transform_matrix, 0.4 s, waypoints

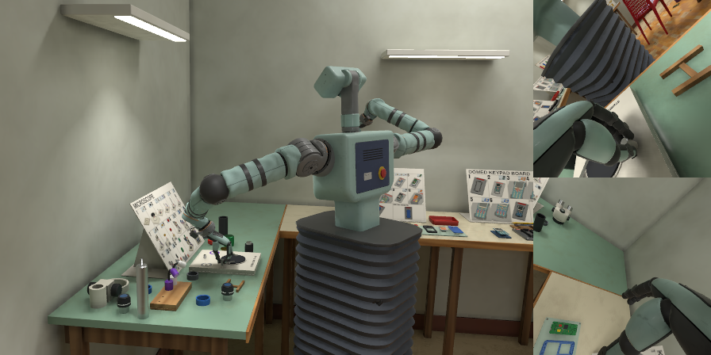R 303 -477 425, 0 0 -100, 100 6 0, 81, tips 13 -10 103, 18 89 104, 3 90 105. L 340 323 43, 3 -4 -100, 66 75 -1, 6, tips 12 -31 105, 20 -49 105, 5 -50 105. Base. Camera -829 1377 631, 66 -73 -17, -74 -67 2
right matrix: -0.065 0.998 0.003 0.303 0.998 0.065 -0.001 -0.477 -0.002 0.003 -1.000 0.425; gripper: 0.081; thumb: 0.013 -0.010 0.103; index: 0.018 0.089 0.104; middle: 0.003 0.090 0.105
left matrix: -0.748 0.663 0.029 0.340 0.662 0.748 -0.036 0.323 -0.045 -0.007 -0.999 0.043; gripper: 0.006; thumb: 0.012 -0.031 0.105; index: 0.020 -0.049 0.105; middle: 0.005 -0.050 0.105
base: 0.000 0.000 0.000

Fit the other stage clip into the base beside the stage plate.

left matrix: -0.748 0.663 0.030 0.339 0.662 0.749 -0.036 0.323 -0.046 -0.007 -0.999 0.039; gripper: 0.000; thumb: 0.014 -0.039 0.103; index: 0.019 -0.046 0.104; middle: 0.005 -0.047 0.104
